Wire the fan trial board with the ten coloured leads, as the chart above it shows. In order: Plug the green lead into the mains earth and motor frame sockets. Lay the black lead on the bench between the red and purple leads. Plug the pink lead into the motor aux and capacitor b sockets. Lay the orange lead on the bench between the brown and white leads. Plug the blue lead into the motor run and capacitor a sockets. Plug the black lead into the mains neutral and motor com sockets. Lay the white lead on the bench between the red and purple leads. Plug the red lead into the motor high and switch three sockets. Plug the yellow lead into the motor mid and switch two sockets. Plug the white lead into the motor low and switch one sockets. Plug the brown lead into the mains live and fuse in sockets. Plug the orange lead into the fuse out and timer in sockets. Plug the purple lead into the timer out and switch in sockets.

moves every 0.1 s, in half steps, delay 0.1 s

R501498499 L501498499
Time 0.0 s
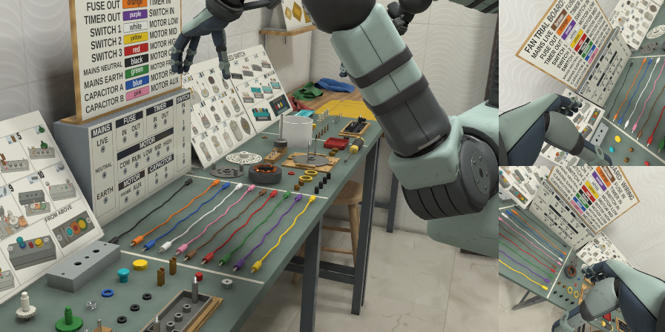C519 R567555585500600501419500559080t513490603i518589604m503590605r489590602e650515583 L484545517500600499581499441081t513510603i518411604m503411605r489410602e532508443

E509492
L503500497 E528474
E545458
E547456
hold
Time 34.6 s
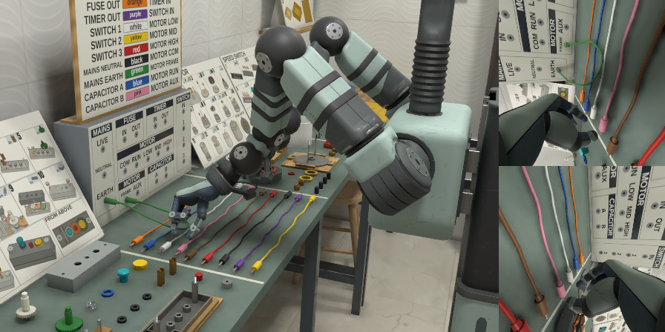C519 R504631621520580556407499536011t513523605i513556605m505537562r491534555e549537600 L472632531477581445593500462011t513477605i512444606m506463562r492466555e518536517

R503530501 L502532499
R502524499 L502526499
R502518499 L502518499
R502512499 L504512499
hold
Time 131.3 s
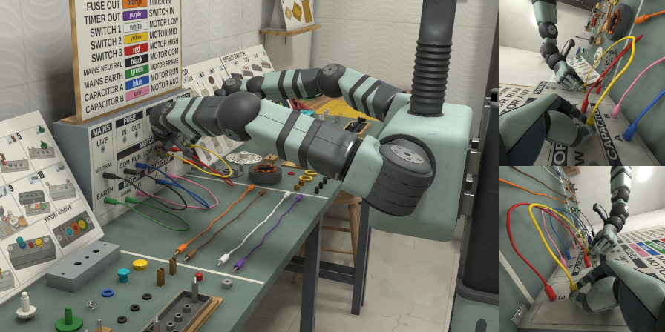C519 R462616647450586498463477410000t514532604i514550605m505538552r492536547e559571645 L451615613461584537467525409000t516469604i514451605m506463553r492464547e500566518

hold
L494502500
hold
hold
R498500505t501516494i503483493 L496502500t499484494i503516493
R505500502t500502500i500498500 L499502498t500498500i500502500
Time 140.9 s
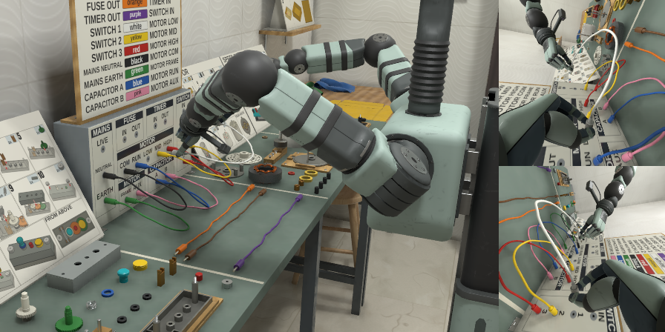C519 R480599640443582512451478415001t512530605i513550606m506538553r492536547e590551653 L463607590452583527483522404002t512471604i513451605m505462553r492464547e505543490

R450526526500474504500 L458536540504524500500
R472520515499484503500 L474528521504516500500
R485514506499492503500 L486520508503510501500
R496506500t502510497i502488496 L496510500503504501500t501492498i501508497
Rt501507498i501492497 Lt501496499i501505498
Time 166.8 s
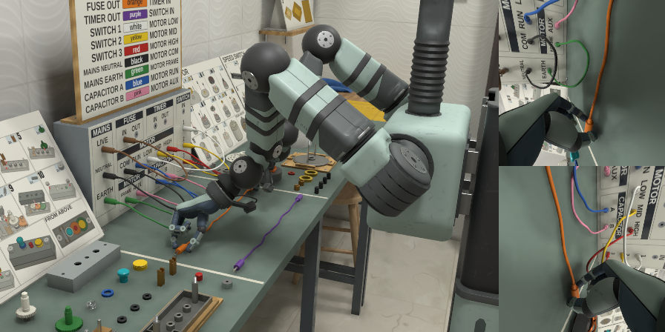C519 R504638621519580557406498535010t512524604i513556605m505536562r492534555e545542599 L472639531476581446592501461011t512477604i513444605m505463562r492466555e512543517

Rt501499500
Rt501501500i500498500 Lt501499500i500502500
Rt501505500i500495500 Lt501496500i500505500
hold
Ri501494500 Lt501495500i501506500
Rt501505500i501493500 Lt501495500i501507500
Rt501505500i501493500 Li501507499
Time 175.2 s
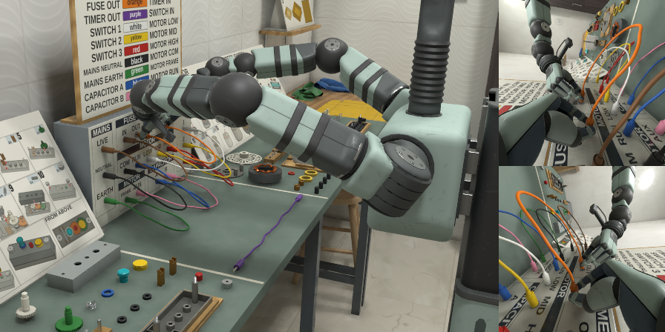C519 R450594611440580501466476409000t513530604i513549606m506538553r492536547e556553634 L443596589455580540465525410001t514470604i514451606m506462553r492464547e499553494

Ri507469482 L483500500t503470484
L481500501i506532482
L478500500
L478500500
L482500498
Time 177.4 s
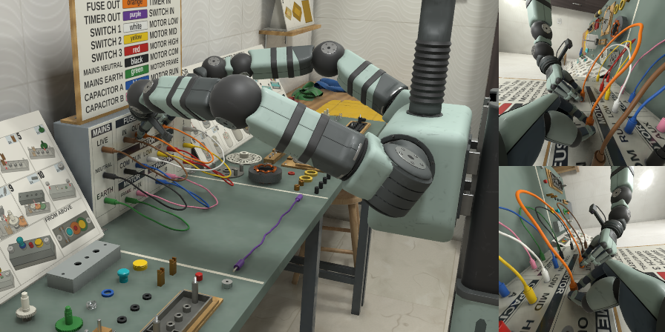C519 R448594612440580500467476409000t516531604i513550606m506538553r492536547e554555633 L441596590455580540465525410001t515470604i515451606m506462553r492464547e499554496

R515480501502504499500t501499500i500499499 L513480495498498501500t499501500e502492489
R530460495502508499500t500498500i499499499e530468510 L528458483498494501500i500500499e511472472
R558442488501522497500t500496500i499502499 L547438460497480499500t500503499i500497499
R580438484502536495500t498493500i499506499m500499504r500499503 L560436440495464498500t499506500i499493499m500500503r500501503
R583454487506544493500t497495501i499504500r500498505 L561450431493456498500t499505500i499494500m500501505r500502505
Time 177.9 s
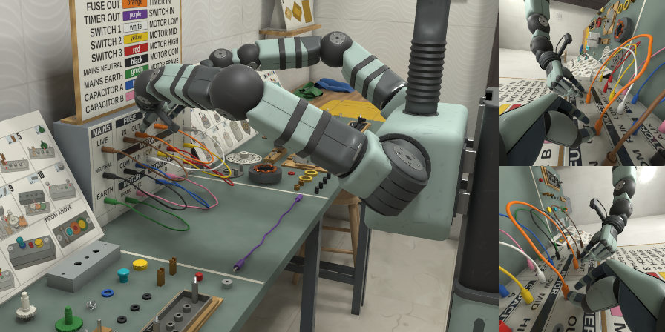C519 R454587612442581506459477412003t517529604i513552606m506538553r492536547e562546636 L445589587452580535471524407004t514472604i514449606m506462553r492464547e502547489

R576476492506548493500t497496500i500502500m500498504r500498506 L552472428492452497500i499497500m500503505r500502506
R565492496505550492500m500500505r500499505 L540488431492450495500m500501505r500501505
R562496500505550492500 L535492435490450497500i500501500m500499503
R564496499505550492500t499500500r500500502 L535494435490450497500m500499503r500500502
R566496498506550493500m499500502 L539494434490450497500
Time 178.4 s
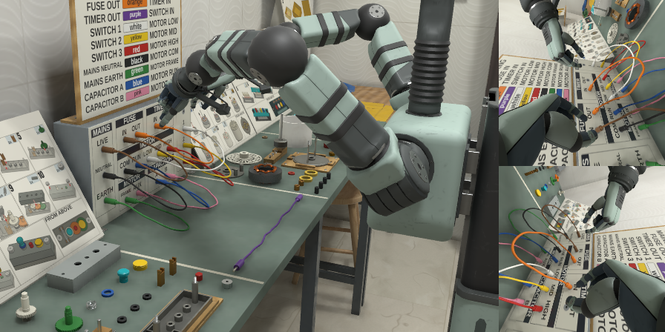C519 R474581611455583533424483438010t513523604i513556606m506536560r492534554e580530632 L458581567445583506515517403011t513477604i513444606m506464559r492466554e516531477

R566498498506550493500m499500502 L540496433490450497500
R566502498505550492500e507466441 L539500434490450497500m500500501
R566512500505552492500e500470438 L538510432492450497500
R566522500505552492500e487480445 L540520433492450497500
R572536498505552492500e476488449 L545538429490448495500e519484533
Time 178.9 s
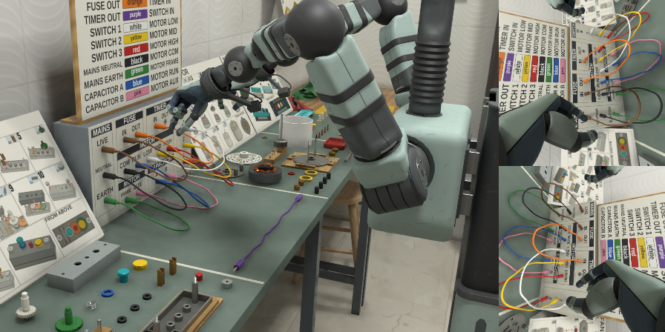C519 R492582612481583552403491479010t513523604i513556606m505536562r492534555e585519618 L468582548451583475557510419011t513477604i513444606m506463562r492466555e529521479

R578552496505548492500e470492445 L550552429490450495500e508492538
R575570494504542494500e463496444 L553570437492458497500e501496542
R571582490503536497500e454504447 L554586445495466498500e494500550
R564592488503528497500 L550598453495474498500e483510560
R556598489500520496500 L547602460497480497500e476520571
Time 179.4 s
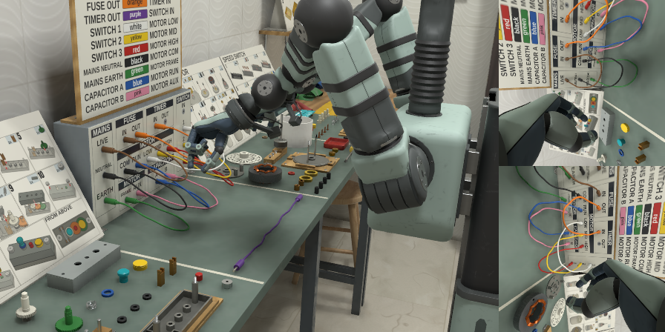C519 R513597611508581558402495519010t513523604i513556606m505536562r492534555e577517604 L481597529468582452585503448011t513477604i513444606m506463562r492466555e532519489

R551604489500516496500e431530439 L545606467497484499500e479524590
R550602489501514497500e427540434 L542604471497486499500e488530608
R539586491502512499500 L534590476499488498500e486538598
R528566494500508500500 L524570484499490498500e439564552
R518548495 L514550492e418574515
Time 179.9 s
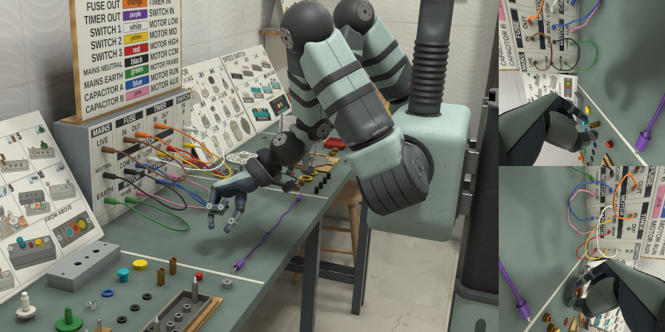C519 R525623608518580557406497534010t513523604i513556606m505536562r492534555e559526588 L492624520476581446592501461011t513477604i513444606m506463562r492466555e528525512

R507532497499502498500 L507534495500498500500e437560503
R504516499 L503516497e468532502
hold
hold
L504498500
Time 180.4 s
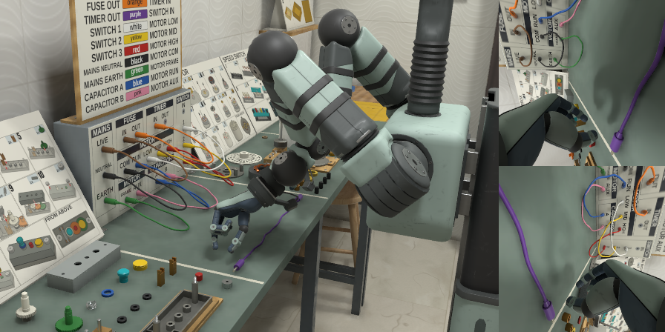C519 R527631608520580557406498535010t513523604i513556606m505536562r492534555e553532585 L494632518478581445593501463011t513477604i513444606m506463562r492466555e515537515

hold
hold
hold
B497500500
R504498499 B487499500
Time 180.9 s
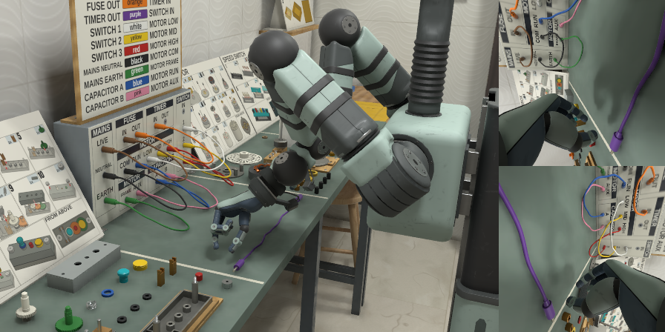C519 R527631608520580557406498535010t513523604i513556606m505536562r492534555e553532585 L494632518478580445593501463011t513477604i513444606m506463562r492466555e515537515

B477498500
B476498500
B486499500
hold
hold
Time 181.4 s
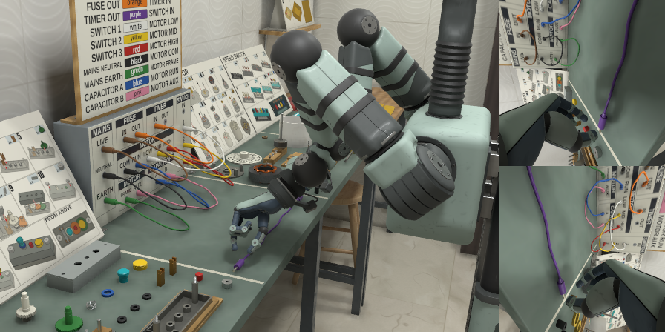C519 R538630604519580557406497535010t513523604i513556606m505536562r492534555e561531582 L504631515477580445593502463011t513477604i513444606m506463562r492466555e524537513

hold
hold
hold
hold
hold
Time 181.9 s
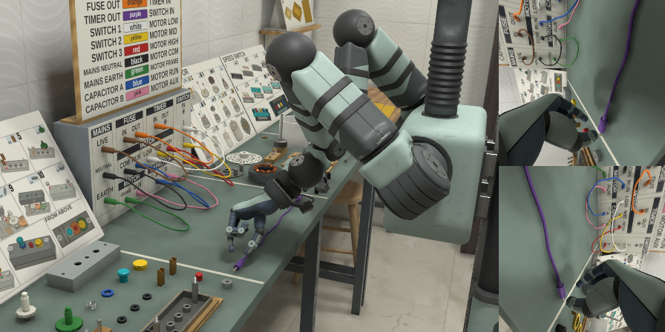C519 R536631605520580557407498535010t513523604i513556606m505536562r492534555e561531582 L502632516478580445593501463011t513477604i513444606m506463562r492466555e523537513

hold
hold
R503514501 L502514499e504506516
R503526503 L504528499e507512534
R503530501 L503530501e507514536
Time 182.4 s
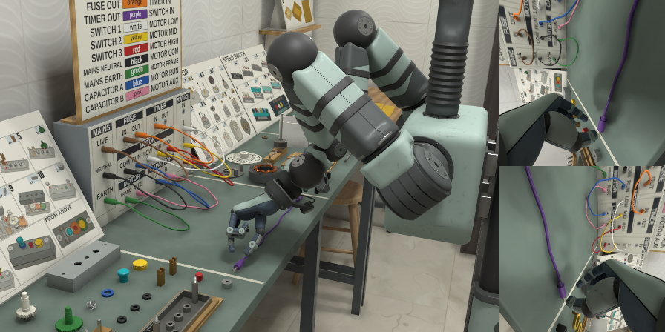C519 R536632605520580557406498535010t513523604i513556606m505536562r492534555e560533582 L502633516478580445593501463011t513477604i513444606m506463562r492466555e524538514

R500524500e474528504 L501524502e506512528
R502518499e479524508 L502518499e506508521
R503512501 L502510499e506504515
L502504499e503502507
hold
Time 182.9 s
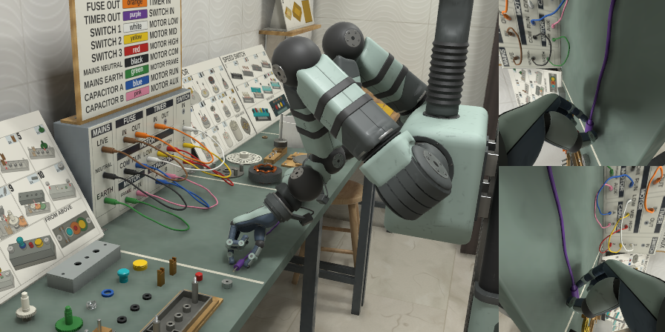C519 R535638605519580557406498535010t512523604i513556605m505536562r492534555e555538582 L502639516477580445593501463011t512477604i513444606m506463562r492466555e526540521

Lt500501501
hold
Rt501501501i500498500 Lt500500501i500503500
Rt500504500i500495500 L502502499t501496500i501506500e503498501
Lt501495500e508494505
Rt501506500i501494500 Lt501494500i501507500
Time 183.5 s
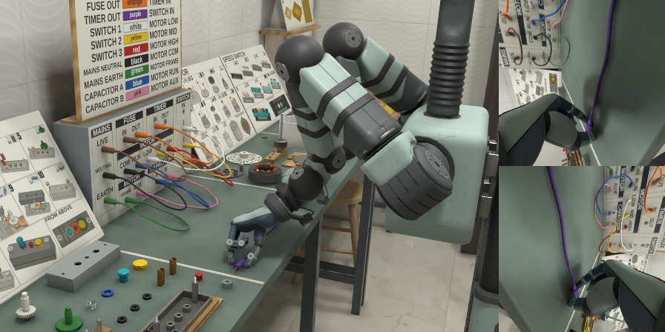C519 R535638605519580557406497535008t511525605i512555606m505536562r492534555e555539582 L502639516477580445593501463009t512476605i512446606m506463562r492466555e527540522

R504502499t501505500i501493500 L504502499t501495500i501508499
Rt501504500i501492499 Lt500495500i501509499
Rt500505500i501491499 Lt500495500i501510499
Rt500501500 Lt501496499i501507498
Rt501505498i502491497m500500499 Lt501492497i502511496m500500499r500500499
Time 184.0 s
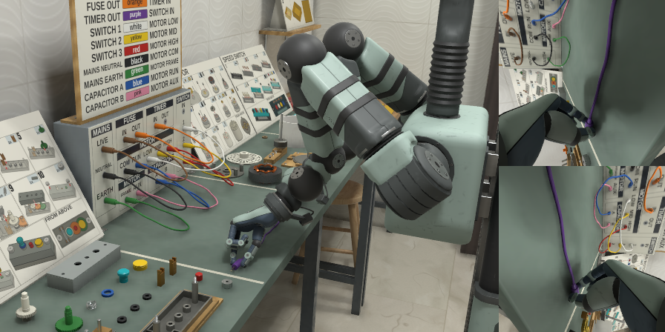C519 R535638605519580557406497535002t512530605i513552607m505536562r492534555e555539582 L502639516477580445593501463002t512471605i513449607m506463562r492466555e528539523

Rt501509496i502487495m500500498r500500498 Lt502488495i503515494m500500497r500500497
Rt502513495i503485494m500500497
Rr500500498 Li503516495m500500497
Rm500500497r500500498 Lm500500497r500500498
R504498499t501511496r500500498 L504498499r500500498
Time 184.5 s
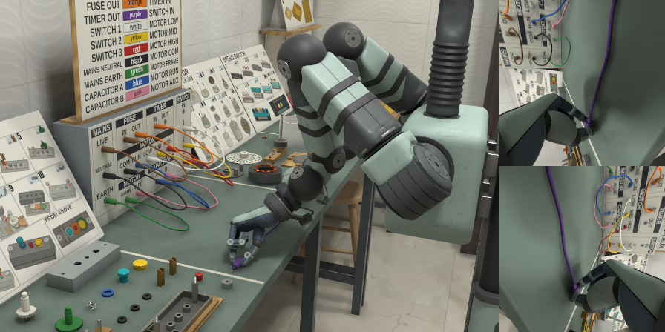C519 R535638606519580557406497535000t512530604i513550606m505537560r492534553e555539582 L502639516477580445593501463000t512469604i513450607m506463558r492466552e528539523

R500480500m500500497r500500498 L501480502501502497500i502516494m500500497r500500498e516474485
R493454503498496501500 L494454507502504499500e533448468
R482424509499490503500t501508498i500490497m500500497r500500498 L484422515503508501500t501491498i501511496m500500498r500500498e539428434
R473404515499484503500t501505499i500493498r500500498 L477400524503516501500t501494499i501507498m500499498r500499498e536426400
R464396518499480503500m500501498r500501498 L470392533503522501500m500500499r500499499e522442380
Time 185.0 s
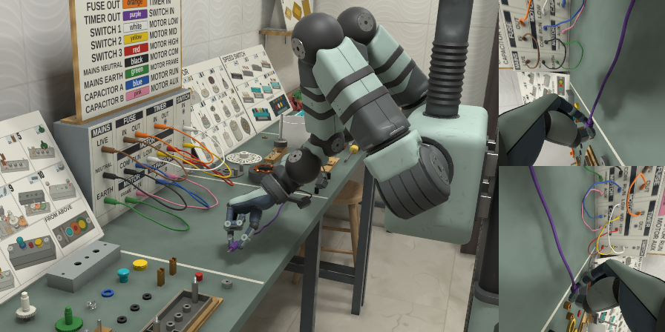C519 R532626607516580557405497531001t512530604i513550606m505537556r492534550e562531587 L499627518475581447591501459002t512472605i513452606m506463555r492466549e534529515

R457398521497474503500t502507498m500501500 L464396540504526500500t501492498m500500501e514462381
R453404523498470505500m500500501r500501500 L459400544504530500500e513476394
R452408525498466505500t501508498 L459404550505534502500e510488410
R455414528496462506500t501509497i501492497e576514614 L468410562506538504500e502500426
R460420529496458506500t501510497i502491497m500500499r500500499e569536621 L477418573508542503500r500500501e491510443
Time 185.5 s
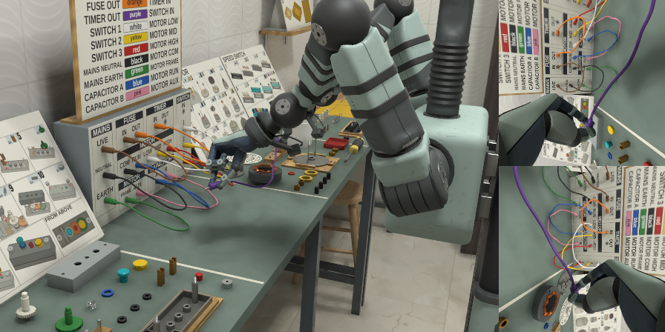C519 R520600613498582557400494505001t513529605i513549606m505537556r492535549e586519609 L488600531461583460577505436002t512471605i513451606m506463555r492465549e539519486

R467434530496456506500t501511497i502489497m500501498e561554618 L488432586508546503500e486512465
R473446530497454508500t501512496i502488496r500501498e556564607 L498446595508548503500m500500501e483510485
R481462529497454508500t501513496i502487496m500500498 L509460601508548503500t501491497e480512504
R487474527497454508500 L519474604507546502500t501492498e476514516
R489484526498454507500t502512496 L524486606507546502500t501491497i501508497e472516526
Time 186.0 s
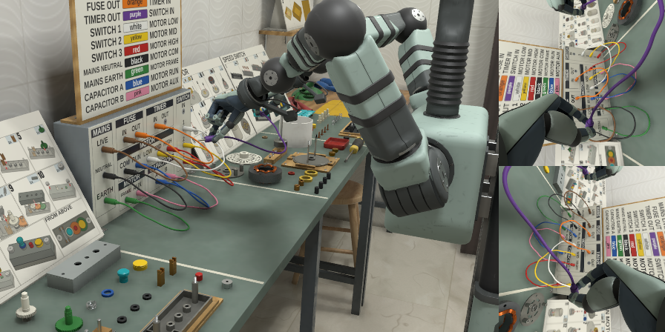C519 R511586621472584547407488465001t513530604i514549606m505538554r492536547e604533639 L487586557448584485543511410002t512471605i513451606m506463556r492465550e536521479

R487490527497454508500i501487495 L522492607510546503500t502490497i502510497m500500499r500499499e465520533
R479496529496454506500 L512498607510546503500t502489496i502511496m500500498
R471500531496456506500 L501504607510546503500t502488496i502512496r500499498
R457504534496456506500 L487512604510546503500t502487496i502513496m500500498
R446510538497456508500 L473518601507544502500i502514495
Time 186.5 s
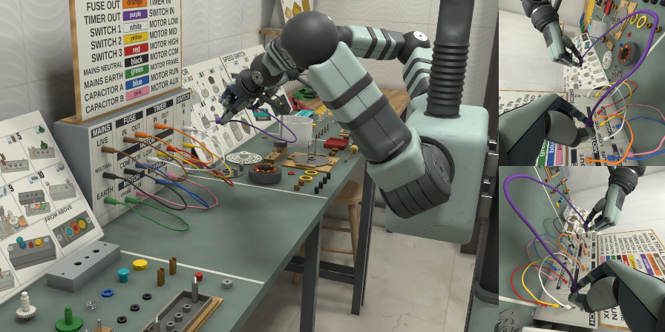C519 R504584628451583527430482431001t513530605i513549606m505537553r492536547e611549651 L490585588446583515502518402001t513471605i513451606m506463555r492464548e527527488

R437516542497458508500 L458526596507544502500m500499498
R432522541498460505500 L449534589507542502500r499500499
R440526534498468505500 L451536568507534502500
R454526524498476505500 L462534547507526502500
R473520513499484503500 L478526526505516502500
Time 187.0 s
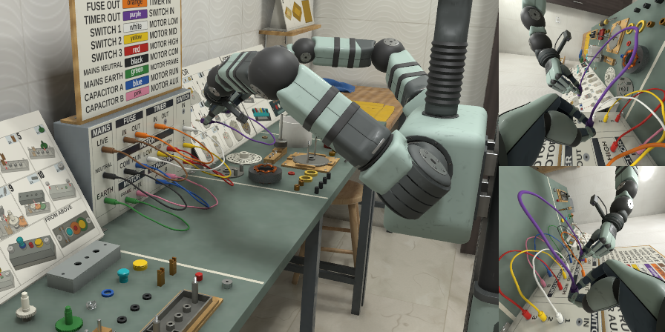C519 R487590639441581506459477412001t513530605i513549606m505537553r492536547e596553651 L478593612455581537467524409002t513471605i513451606m506462553r491464547e515543505

R487514505501490502500 L487520511503510501500
R496508500t501510497i502489497 Lt501488496i502511496
Rt500507498i501493498 Lt501492498i501508498
Rt501506498i501494498m500500501r500499501 L501500497t501493498i501506498m500501502r501500501
Rm500500502r500499502 Lt501492498i501507498r501500502
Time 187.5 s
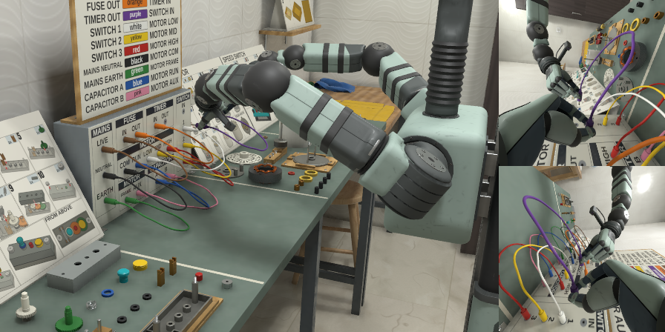C519 R484593640440580502466476409001t513530605i513550606m505537553r492536547e590556650 L476596615457580542461525411002t513471605i513451606m506462553r491464547e513550509

Rt501507498 Lm500501503r500501502
Rm500500502 Lr500501502
L502498495
R502496495
hold
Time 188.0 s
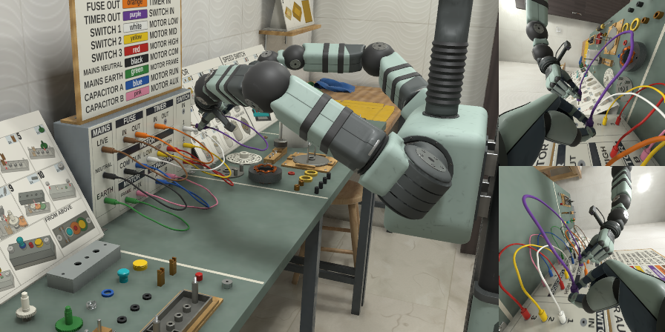C519 R484593640440580502466476409001t513529604i513550606m505537556r492535549e590556650 L476596615457580542461525411002t513471605i513451606m506463556r492465549e513550509

hold
hold
B503500500
B513501500
B524502500
B530503500
